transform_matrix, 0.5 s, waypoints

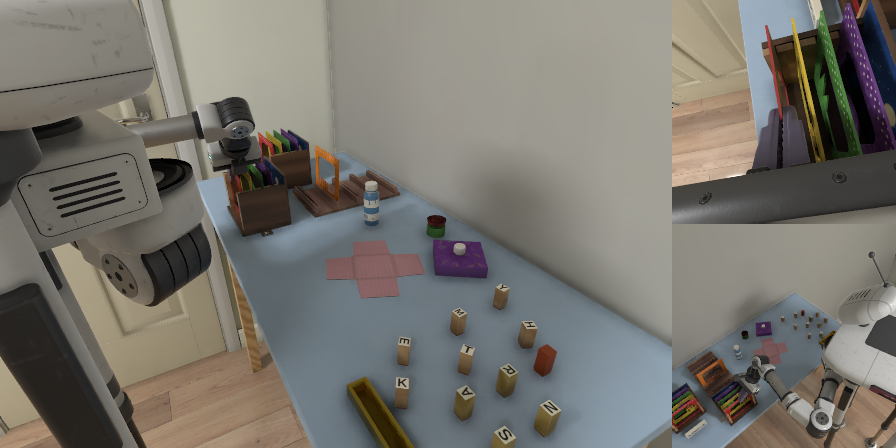R 539 393 139, 17 62 -76, 97 -25 1, 2. Base. Camera 150 -480 491, 55 68 -48, 76 -65 -5
matrix: 0.189 0.967 0.169 0.539 0.740 -0.253 0.623 0.393 0.646 0.007 -0.763 0.139; gripper: 0.002
base: 0.000 0.000 0.000

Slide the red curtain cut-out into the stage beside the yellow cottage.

matrix: 0.189 0.967 0.168 0.539 0.741 -0.253 0.622 0.393 0.644 0.007 -0.765 0.144; gripper: 0.017
